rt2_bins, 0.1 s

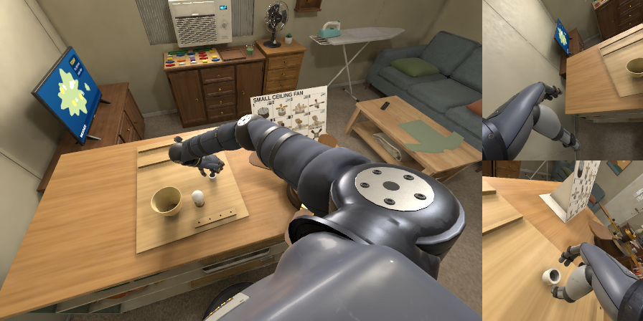R 583 -266 73, 0 0 -100, -19 -98 0, 50, tips 15 14 124, 24 79 125, 6 79 125, -10 40 66, -21 39 60. L 380 333 483, 0 0 -100, -100 0 0, 96, tips 15 12 123, 21 -106 124, 4 -106 125, -13 -107 122, -28 -104 102. Base. Head -40 50. Camera 110 -47 761, 49 -41 -77, -64 -77 0

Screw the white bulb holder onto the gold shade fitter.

0 128 128 128 128 128 128 122 128 128 128 128 128 128 128 128 128 128 128 128 128 128 128 128 128 128 128 128 128 0 128 128 128 128 128 128 128 128 128 128 128 128 128 128 128 128 128 128 128 128
